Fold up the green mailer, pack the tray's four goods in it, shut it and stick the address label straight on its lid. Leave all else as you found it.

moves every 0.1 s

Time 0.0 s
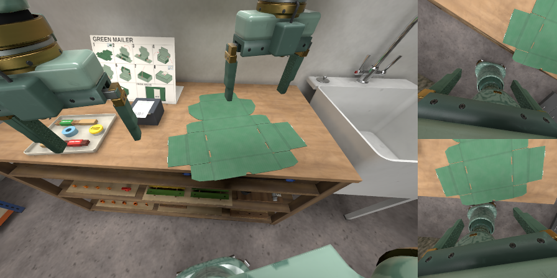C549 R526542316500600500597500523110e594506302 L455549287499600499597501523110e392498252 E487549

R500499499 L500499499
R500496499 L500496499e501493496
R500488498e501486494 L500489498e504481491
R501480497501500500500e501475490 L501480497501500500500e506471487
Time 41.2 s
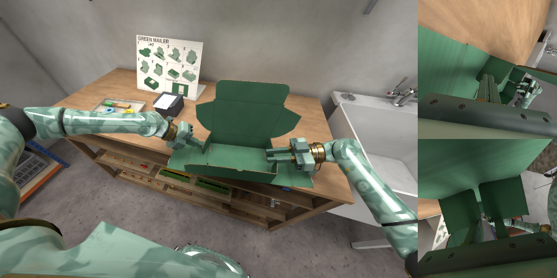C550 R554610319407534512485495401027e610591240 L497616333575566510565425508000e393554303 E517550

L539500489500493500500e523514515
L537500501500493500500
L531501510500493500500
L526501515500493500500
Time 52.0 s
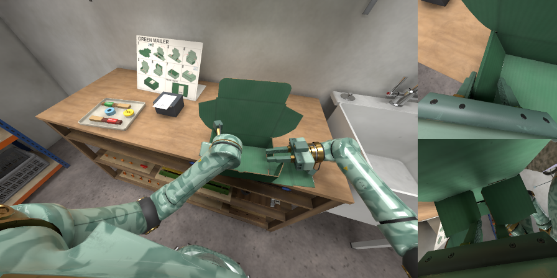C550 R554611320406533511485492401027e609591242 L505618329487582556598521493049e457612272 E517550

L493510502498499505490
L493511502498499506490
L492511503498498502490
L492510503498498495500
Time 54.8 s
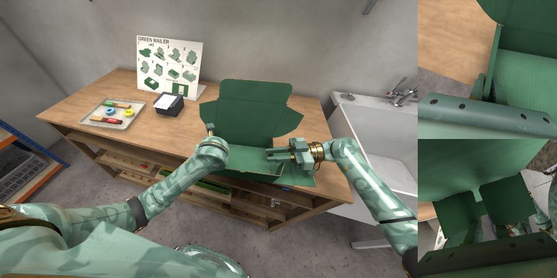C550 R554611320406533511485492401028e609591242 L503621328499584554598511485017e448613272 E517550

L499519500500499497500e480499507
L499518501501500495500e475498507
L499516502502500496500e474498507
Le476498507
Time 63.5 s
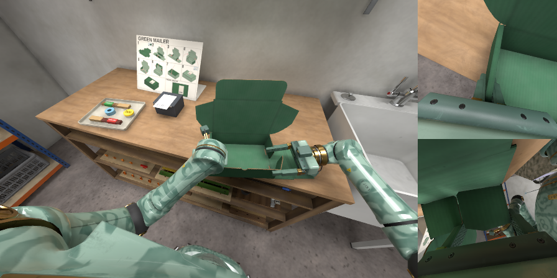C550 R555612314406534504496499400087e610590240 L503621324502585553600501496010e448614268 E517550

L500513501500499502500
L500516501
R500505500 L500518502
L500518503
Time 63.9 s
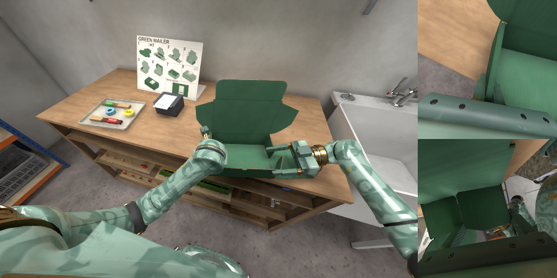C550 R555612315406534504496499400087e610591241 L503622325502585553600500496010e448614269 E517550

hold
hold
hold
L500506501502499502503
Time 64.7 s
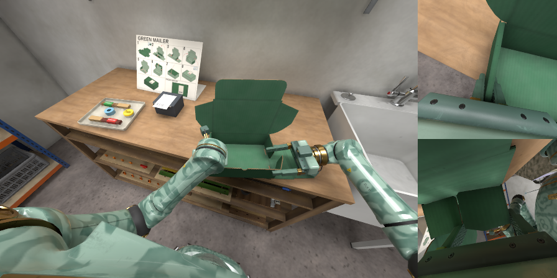C550 R555612314406534504496499400086e610590240 L503621323501586552600501497013e450615266 E517550

L500506501
L500509501
L500511502
L500513502
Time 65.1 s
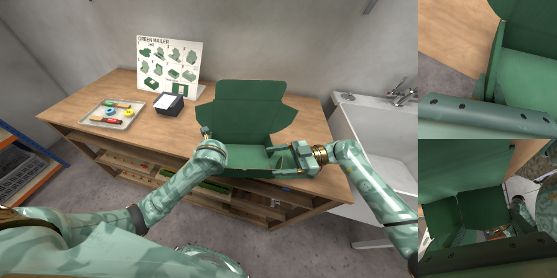C550 R555612314406534504496499400087e610590240 L503622324501586552600501497013e449615267 E517550

L500513503
L500513504
hold
hold
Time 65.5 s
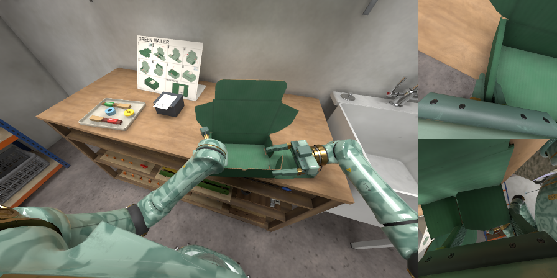C550 R555612315406534504496499400087e610591241 L503623324501586551600501497013e449615267 E517550

L500511505503500501497
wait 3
L500512504
hold
L500513504504499501497
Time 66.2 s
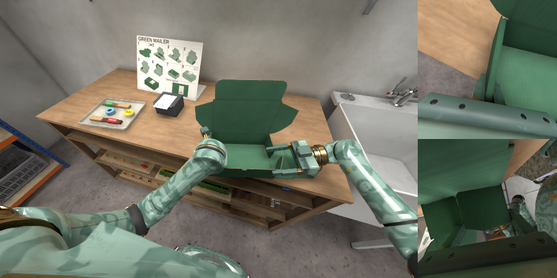C550 R555612315406534504496499400087e610591241 L503623324501586550600500497011e449615267 E517550

L500513504504499501508e483498510
hold
L500513504503500502508
hold
hold
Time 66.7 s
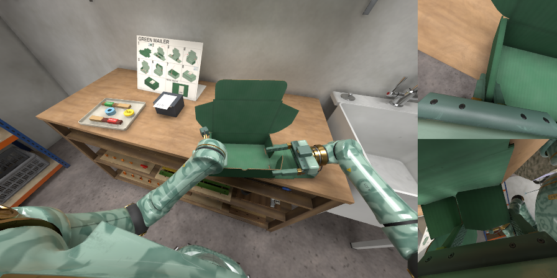C550 R555611315406534504496499400087e610591241 L503623324502586550600500497010e448615268 E517550

L500513504504500502500
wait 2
R500507501 L498513504504500505510
L496512504504499507504
L497512504504499506500
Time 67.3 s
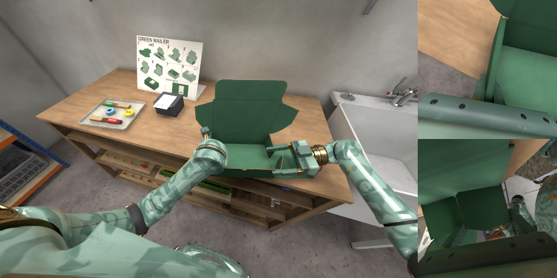C550 R555612315406534504496499400087e610591241 L503623324500586550600502496011e449615268 E517550

R500507501
L497513504
L497514504
hold
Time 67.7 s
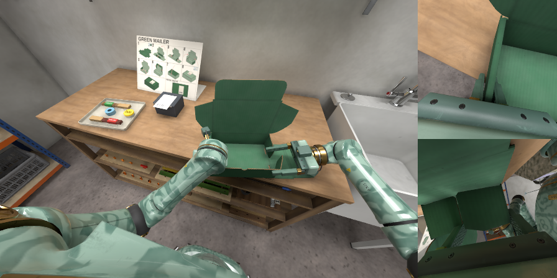C550 R555612315406534504496500400086e610591241 L502623324498586551600504496015e450615268 E517550

hold
hold
L497514504504499504500
L496514504504499506500
L496514504504499508500
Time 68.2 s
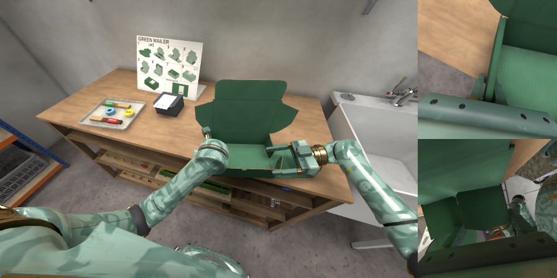C550 R555612315406534504496500400087e610591241 L502623324497586550600506496016e451615267 E517550

L495514504504499508500
L496514504504498507496
hold
hold
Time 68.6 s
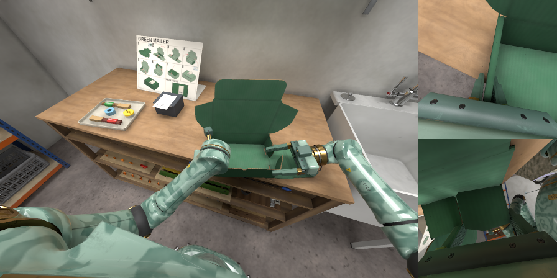C550 R555612315406534504496500400087e610591241 L502623324495586550599509495016e452615267 E517550

L495513504505497505497
L495513504505497505497
hold
L495513504504497505497
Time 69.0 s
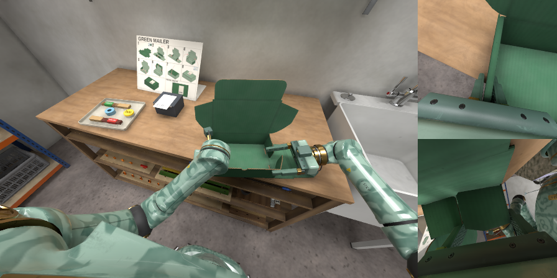C550 R555612315406534504496500400087e610591241 L502623324495586551599509495016e451615267 E517550

L495513504504497505497
hold
L495511504
L498505501504497501500
L501498498504497497484
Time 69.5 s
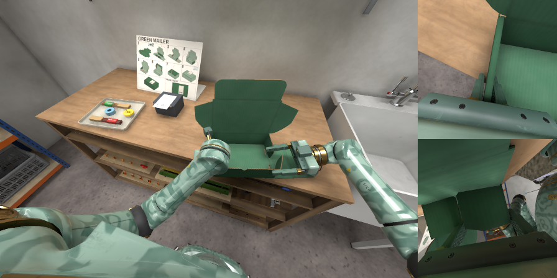C550 R555611315406533504496499400087e610591240 L502623323496587550600507496014e452615266 E517550

L501497498
R501502500497501499512 L500497500506499502500
R507484499 L500499501
R516466501497500499500
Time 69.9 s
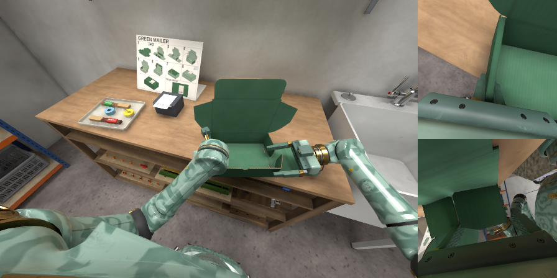C550 R557609314406535504495498400099e612589239 L503622322498586550600503499010e452615264 E517550

R531470505500498497500
R542488511503498494460
R540505515502498495460
R530515517501499498460
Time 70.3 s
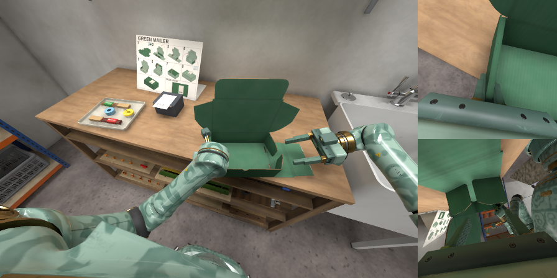C550 R572602318409540502498500400060e616580245 L503621322499585553600503499010e450615265 E517550

R514527513500500499464
R498534508
R473527504
R454515502500500500504
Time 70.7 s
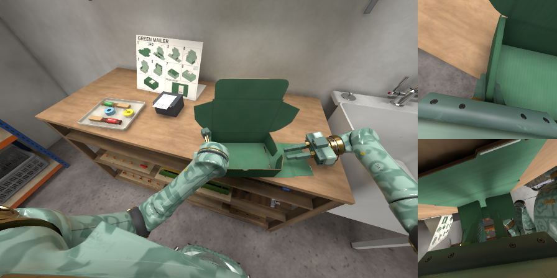C550 R571613322409541502498500400024e610582250 L503621322499585553600502499010e450615265 E517550

R452507501e486519496
R459505501500501500522e486516498
R470504501
R477503500500500500535
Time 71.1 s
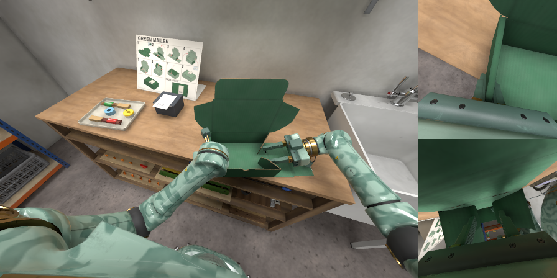C550 R554616323409541502498500400050e605589249 L503621322499585553600502499010e450615265 E517550

R483502500
R489501500500500500530
R493500500
hold
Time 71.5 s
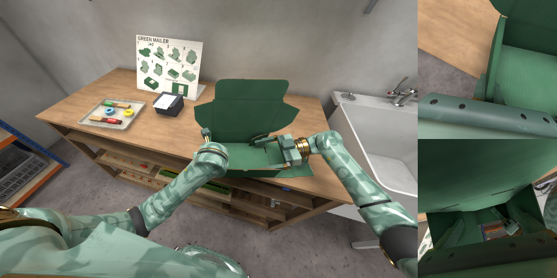C550 R548616323409541502498500400110e603590250 L503622322499585553600502498010e450615265 E517550

hold
R504498499500500500490
R521492499500500500490
R537487498500500500490
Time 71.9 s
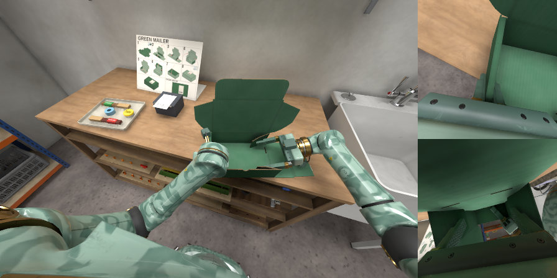C550 R552615323409541502498500400100e605589250 L503622322499585553600502498009e450615265 E517550

R542487497500500500460
R537489497500500500460
R535490497500500500460
R532491493501500500460
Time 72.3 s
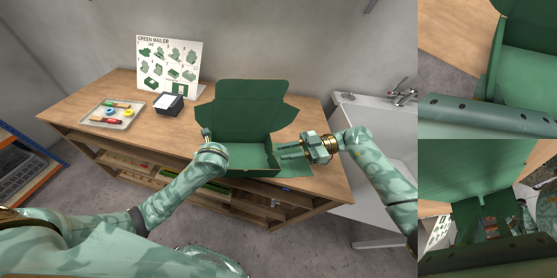C550 R568610322409541502498500400021e611583249 L503622322499585553600502498009e450615265 E517550

R526497477503500499479 L498502501501504504500
R519504461506499497500 L497501502501507504500
R516506456515499492500e520509445 L497501502501510505500e487498512
R514506458525498488500 L498501502501510505500
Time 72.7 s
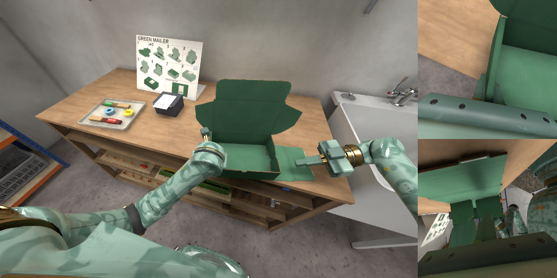C550 R578610309411546507499512401000e619584233 L502621323503585553600502491010e446614268 E517550

R513506459529498485500 L498501502501510504500
R513506460529497485500 L498501502501510504500
R513506460529497485500e501498434 L498501502501510504500
R512506460529498486500e492500433 L498501502501509504500
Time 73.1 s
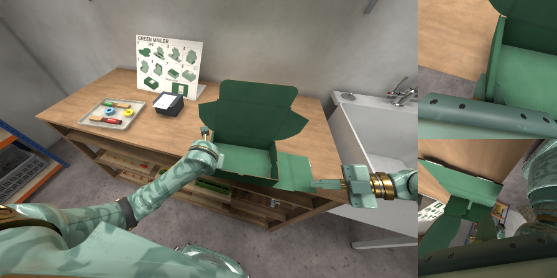C550 R584613291422556527509553416000e623584204 L502622323510585552597503477010e440613272 E517550

R512510461530498486500e480506434 L498501502501506503500
R511515463530497486500e465517440
R508525470528498485500e450529452
R506534479528498485500 L499501500
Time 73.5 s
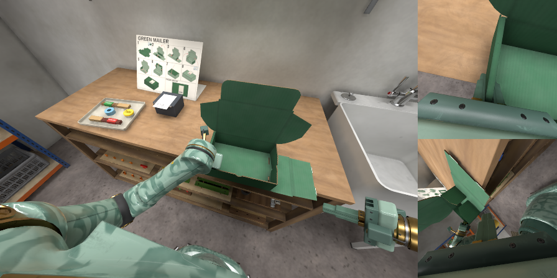C550 R588619276433554550526581447000e609590178 L502622324512585552596503473010e437612273 E517550

R503536495528498486500
R501533510527498486500
R501521529521499490500e466531525
R501508540513500494500e485523535
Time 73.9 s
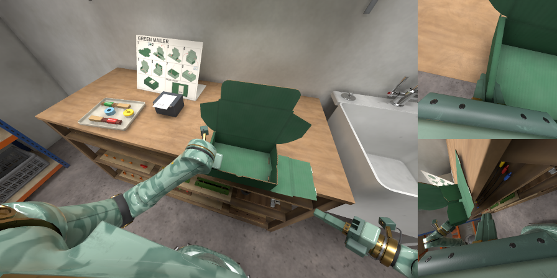C550 R590632280440543568543589482000e589605179 L502622324512585552596503473010e437612273 E517550

R500501529506500497500
R499500510
hold
hold
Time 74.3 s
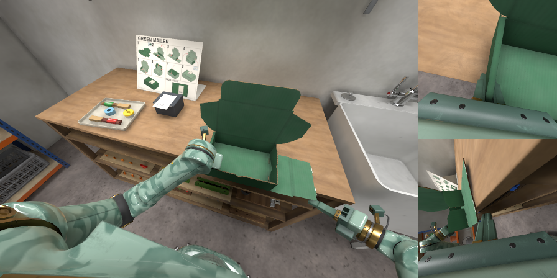C550 R589632287441541570545588487000e588608185 L502622324512585552596503473010e437612273 E517550

L499501500
hold
hold
hold
hold
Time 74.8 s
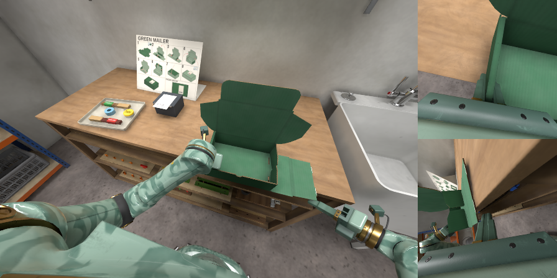C550 R589632287441541570545588487000e588608185 L502622324512585552596503473010e437612273 E517550

R501484502501499499500 L499502501499501504500
R501468505501498499500 L500503501496501505500
R494457510
R485454517500499501530e516495510
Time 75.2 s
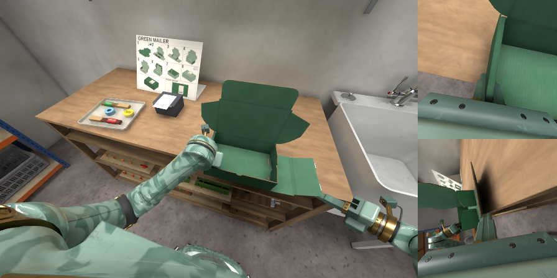C550 R588618290441541569547588488000e593605185 L502622324511587548596503473010e440613273 E517550

R478463527e511502522
R474474537501500501540e507506533
R472482543501500501524e503508541 L500501500
R472486541e499508542
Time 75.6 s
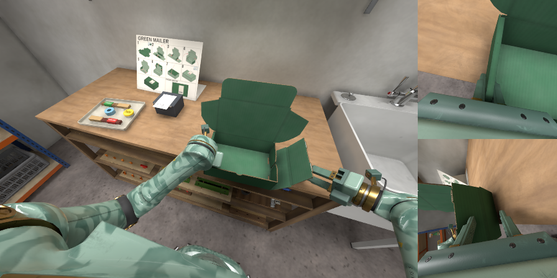C550 R577608306440541569546588488053e597607198 L502622324511587548596503473010e440613273 E517550

R482491526e498505527
R494496509e498502510
hold
R500500499
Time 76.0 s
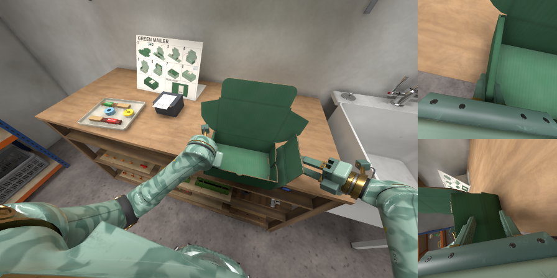C550 R574606310440540569546588488053e597608205 L502622324511587548596503473010e440613273 E517550

R496499502501500501500
R481496516503501508500
R466493528504502512510
R468496523499502497500e484507525
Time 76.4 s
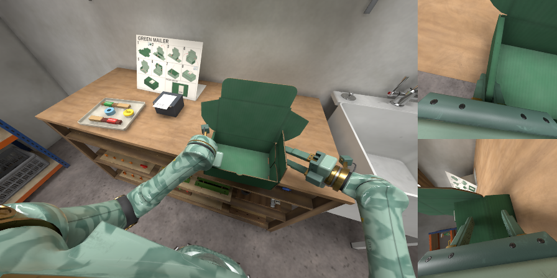C550 R564604318437532571537592491063e591611210 L502622324511587548596503473010e440613272 E517550

R479501510494501477500e504497523
R487507503491500467500e513492526
R490512502490500465493e511491531
R492515502489500464500e506491534 Le500499503
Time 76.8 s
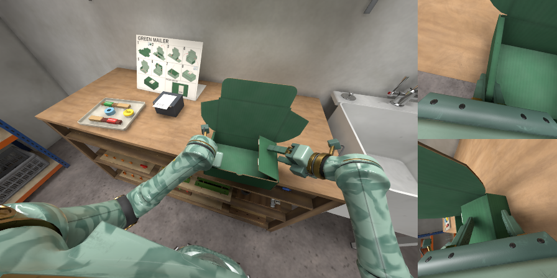C550 R559608320462566565575563480056e593609221 L502622324511587548596503473010e440613273 E517550

R496516501490500465485e501491535
R501516499491500467500e496493531
R502516499491500469500e490496528
R503517498490500469500
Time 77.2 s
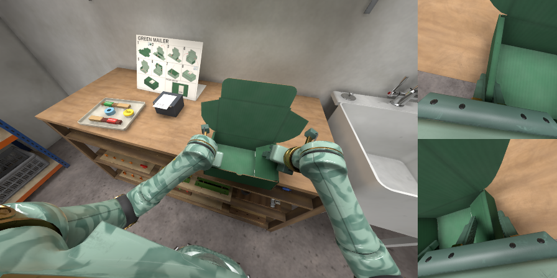C550 R559614320499583556595518475047e592606235 L502622324511588547596503473010e440612273 E517550

R505518498490500469504
R508515498491500471500
R509513497493500476500
R506508497496500486500
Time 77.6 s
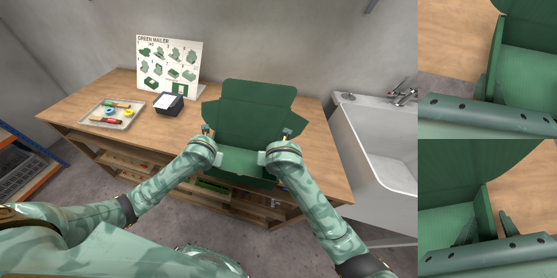C550 R562619319532582547594478475051e585606242 L502622324511588547596503472010e440612273 E517550

R503503498498500495460
R503503499499500499460 L499500501502501503500
R503503499499500499460
R503503500499501499490
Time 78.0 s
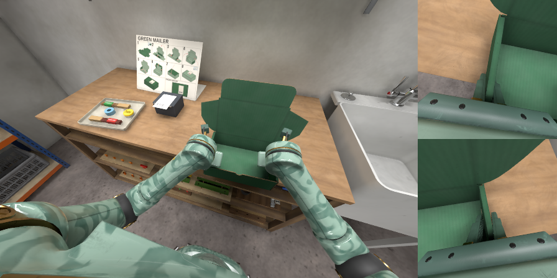C550 R563619319532582547594478476019e585606242 L502623324511588546596502472010e439612274 E517550

R499504500499501499490
R500503500501501504490 L500499500
R500501500502500509490
R501501500501501506491
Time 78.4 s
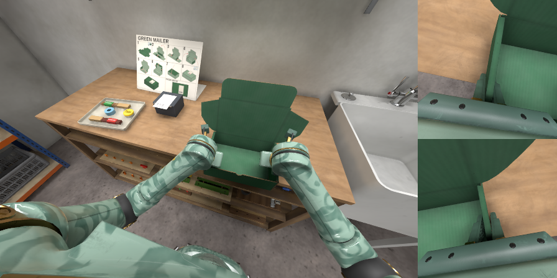C550 R562620319523584549596488476014e587606240 L502622324511588547596503472010e439612273 E517550

R502501500500501501492
R501501500500501498493
R502501500500501497494
R502501500499501497494
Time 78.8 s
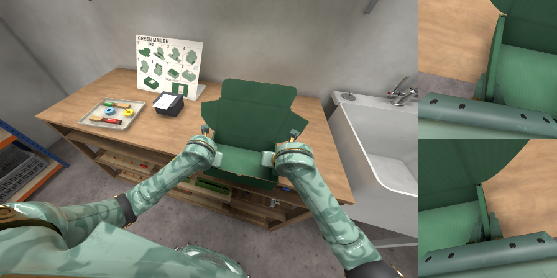C550 R562620319520584549597491476012e589606239 L502622324511587547596502472010e439612273 E517550

hold
hold
R501504500500502498508
R501507501501502501500
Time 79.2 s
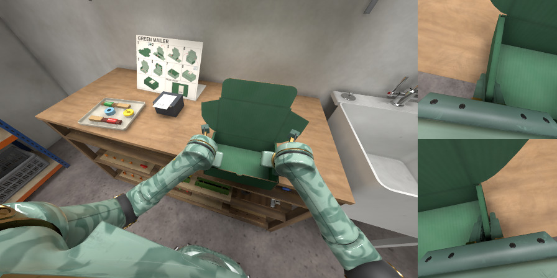C550 R562620319521584549596491475013e589606239 L502622324511588547596503472010e440612274 E517550

R500510501501501502508
R501512501501501501500
R501512500500500501500
R501512500
